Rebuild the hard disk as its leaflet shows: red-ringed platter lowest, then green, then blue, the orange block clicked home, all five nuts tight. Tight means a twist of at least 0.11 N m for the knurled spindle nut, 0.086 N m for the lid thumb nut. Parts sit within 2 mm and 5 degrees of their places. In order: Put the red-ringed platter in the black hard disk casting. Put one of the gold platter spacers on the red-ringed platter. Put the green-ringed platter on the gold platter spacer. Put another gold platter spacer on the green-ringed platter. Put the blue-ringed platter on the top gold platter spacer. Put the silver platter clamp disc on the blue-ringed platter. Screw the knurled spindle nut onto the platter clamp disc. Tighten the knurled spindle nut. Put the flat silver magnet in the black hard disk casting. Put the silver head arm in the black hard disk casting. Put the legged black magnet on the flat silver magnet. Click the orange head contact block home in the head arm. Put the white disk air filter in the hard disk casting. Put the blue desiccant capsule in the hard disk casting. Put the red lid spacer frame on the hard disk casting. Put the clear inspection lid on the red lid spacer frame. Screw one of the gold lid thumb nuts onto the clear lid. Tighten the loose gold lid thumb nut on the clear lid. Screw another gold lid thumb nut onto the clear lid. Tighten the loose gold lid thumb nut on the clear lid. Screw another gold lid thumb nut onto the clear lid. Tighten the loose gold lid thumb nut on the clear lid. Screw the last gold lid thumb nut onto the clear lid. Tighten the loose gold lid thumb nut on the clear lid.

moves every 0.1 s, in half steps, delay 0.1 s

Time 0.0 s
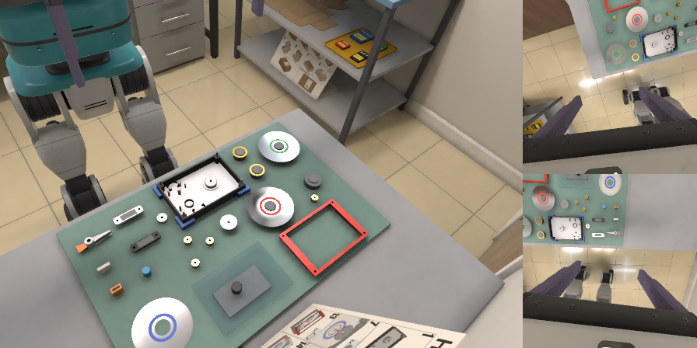C551 R429588349500600500415500448128e355534353 L521585420500600500415500448128e513526494

hold
B505500503
B516500510
B531501519
B545501527
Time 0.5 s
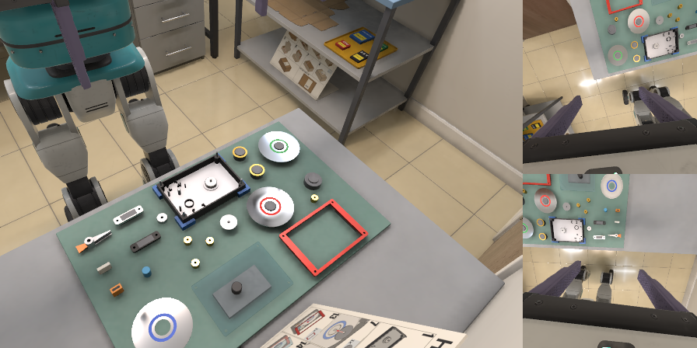C551 R433588347500600500416500446128e357534350 L524585419500600499416500446128e514526494

L505504497 B553501532
R503502499 B556501534
B553502532
B545502527
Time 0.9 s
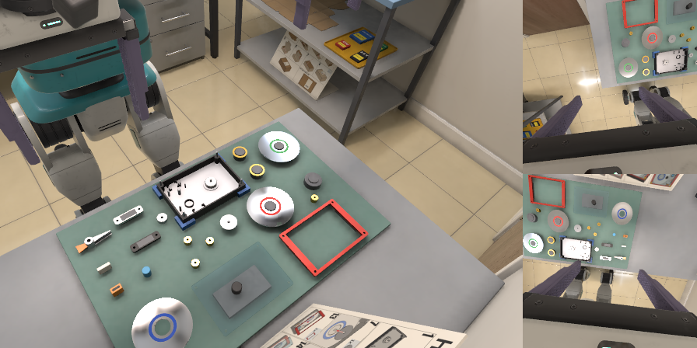C551 R458588331500600500422500438128e380534329 L541585413500600500422500438128e523526487

B532501520
B517500511
R495496503 L495496503
hold
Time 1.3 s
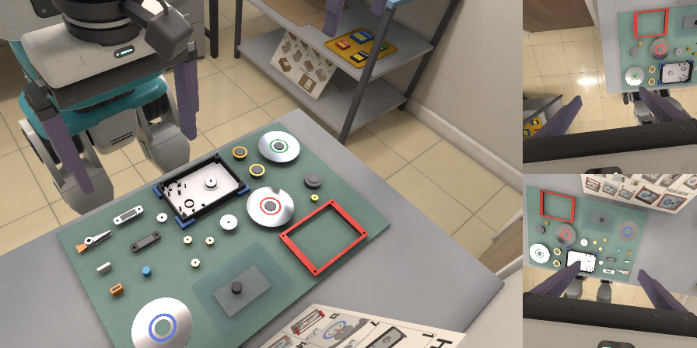C551 R472589325500600500425500434128e398534316 L551585410500600500425500434128e530526482

hold
hold
hold
hold
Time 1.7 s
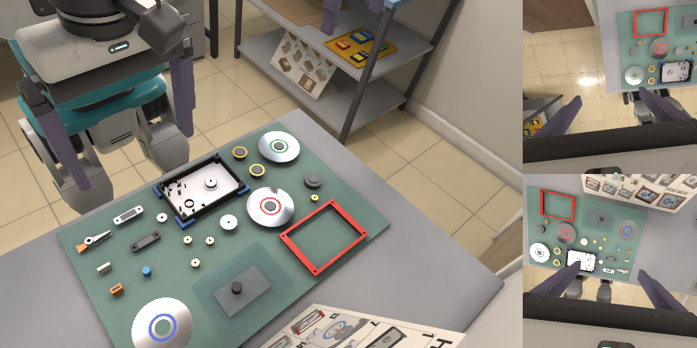C551 R471588325500600500425500434128e397534316 L550585411500600500425500434128e529526483

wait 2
L501500503
L504496508498498499500
L506494513
L509492518496496499500
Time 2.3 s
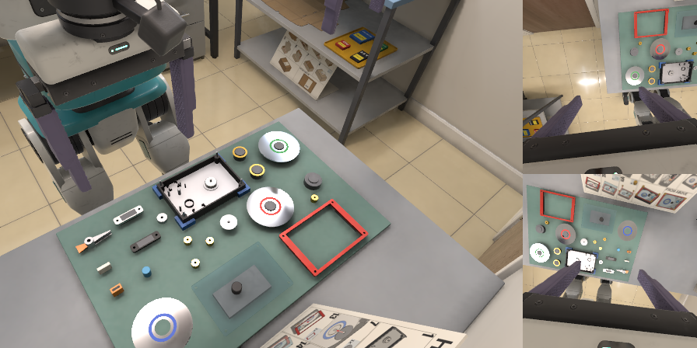C551 R471588325500600500425500434128e397534316 L551584412500600499425499433128e529526484

L512492521496494501500e492504525
L513490525496494501500e490502528
L513490530494494500500e490508535
L514490534492494499500e491514539
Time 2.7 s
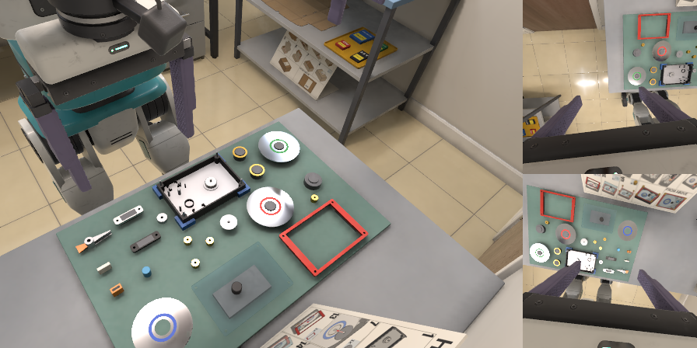C551 R471588325500600500425500434128e397534316 L553582417500600495428497431128e528528489

L513492536491492501500e490520541
L511494537490492503500e492522542
L511496537490494503500e492528542
L509498537489496502500e492532542
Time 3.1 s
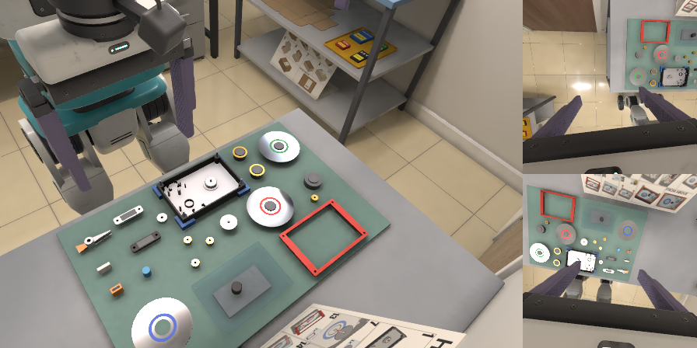C551 R471588325500600500425500434128e397534316 L556581425500599487432491427128e526532498

L506502534488496504500e492538542
L503506528487496506500e495542539
L499510523485498506500e497546533
L495512515485502506500e501552528
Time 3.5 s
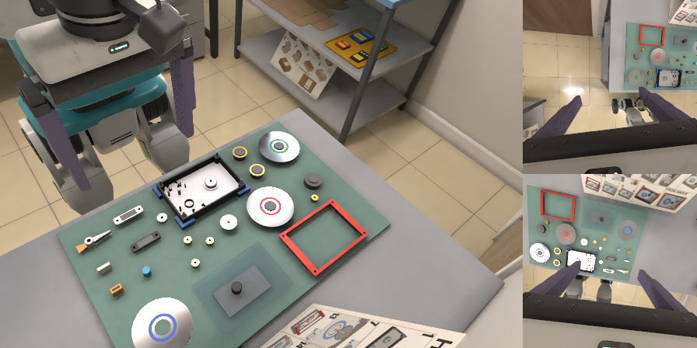C551 R471588325500600500425500434128e397534316 L557582432497597477435480427128e525541507

L493514508485506508500e503554522
L490514499485508508500e508556513
L485514489484510505500e513560504
L481514481484514505500e515560499
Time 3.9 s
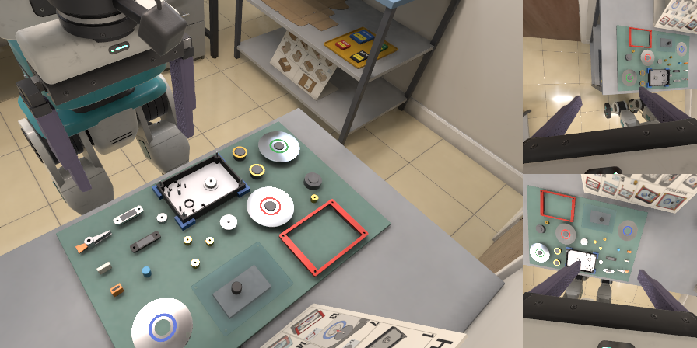C551 R471588325500600500425500434128e397534316 L555584432491593465433468433128e526554513

L477512473485518506500e518556491
L477510467486520504500e524548481
L479510463489520502500e523548476
Re502498501 L482510466494522500500e525538469
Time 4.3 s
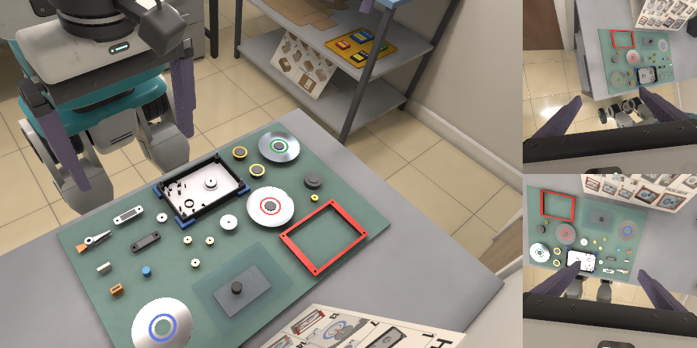C551 R471588325500600500425500434128e397534316 L551587426483588456426459447128e529566511

L487512470497522497500e524526466
L489514471499524496500e525520464
Re497498501 L490516473503524497500e523510463
L494512475504524495500e523502463
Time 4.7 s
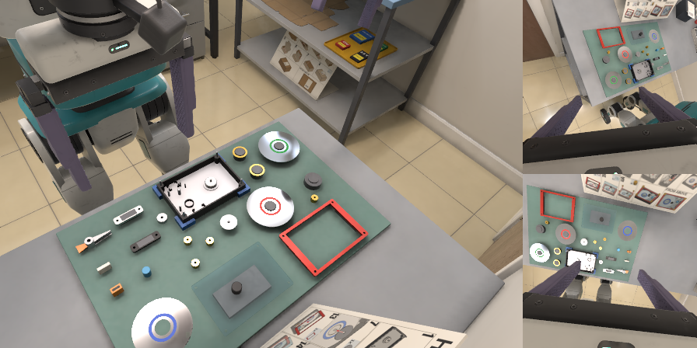C551 R471588325500600500425500434128e397533316 L548590420477588459417460461128e535573504

L496508475505522491500e521498463
L493508477507522492500e521490463
Re499500502 L494506479510522491500e517484463
Re501500503 L496502480510520489500e517480463
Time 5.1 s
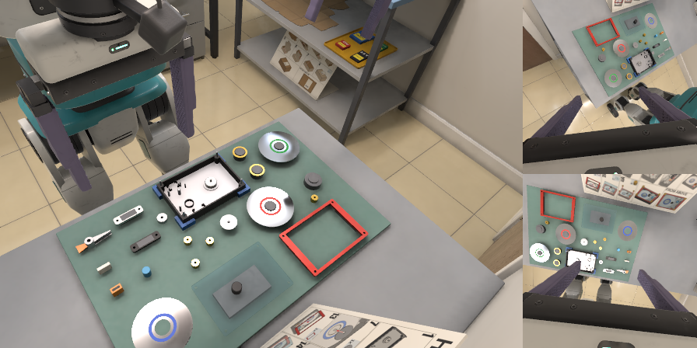C551 R471588325500600500425500434128e397533317 L546592414475592469408468476128e540571493

L498498482510520489500e513478462
Re501506496 L501498485511518487500e511474468
L502496488511516487500e508468469
L503492492511514487500e506470475
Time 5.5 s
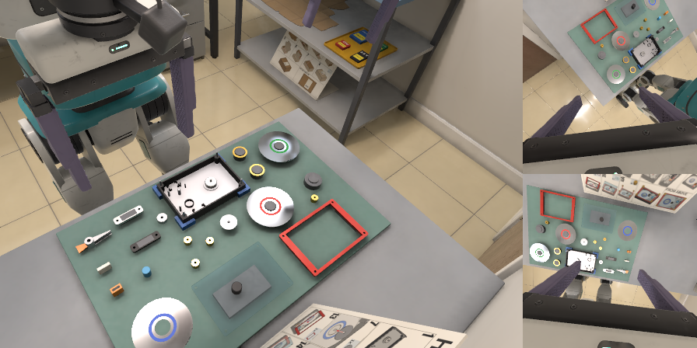C551 R471588325500600500425500434128e397534316 L546591410481596480403478488128e543565486

L506490496511512487500e504468476
L508490496511512487500e502466475
L509488499511510487500e501470479
L508486501511508487500e499470483
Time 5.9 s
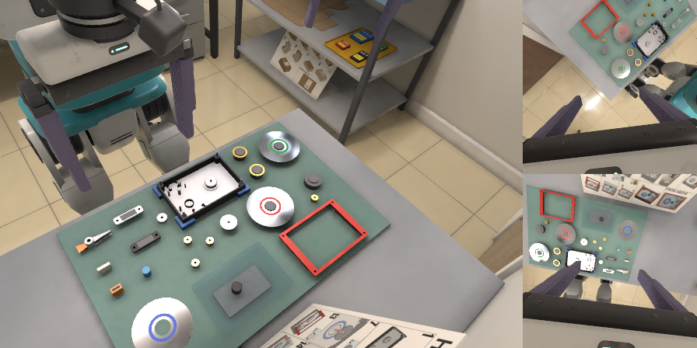C551 R471588325500600500425500434128e397534316 L547589409488599489401487494128e544560482

L508488503510506489500e498472487
L508490503508506490500e498476489
L508490503507504492500e497482495
L508490503506504494500e498484493
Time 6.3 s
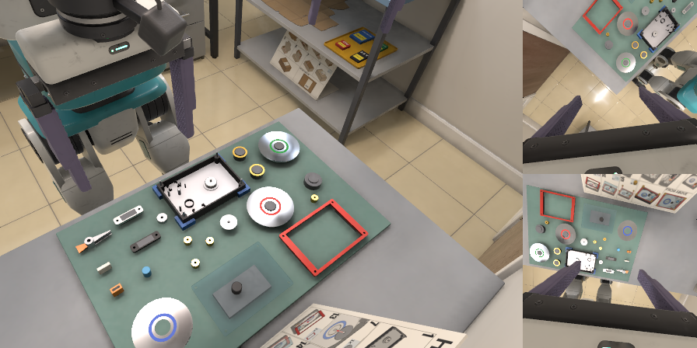C551 R471588325500600500425500434128e397534316 L549587410496600496400496499128e543554479

L506492502504502493500e497486495
L503494503504500495500e497488495
hold
hold
